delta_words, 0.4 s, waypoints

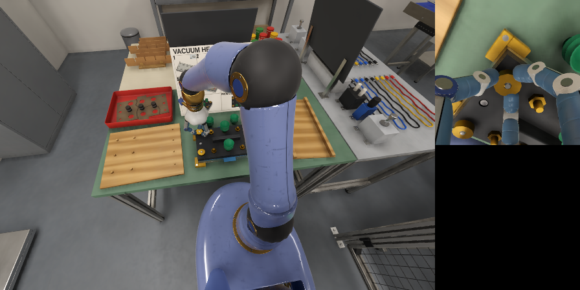R -79 575 438, 0 100 0, 96 -1 27, 21, tips 0 -19 146, 19 5 145, -13 13 146. Base. Head -9 57. Camera 635, 0 84 54, 100 0 0

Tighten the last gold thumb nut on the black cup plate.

R right 1 up 2 away 2 cw 13 close 15t501527484i463492476m527474475 B500500500 E500499
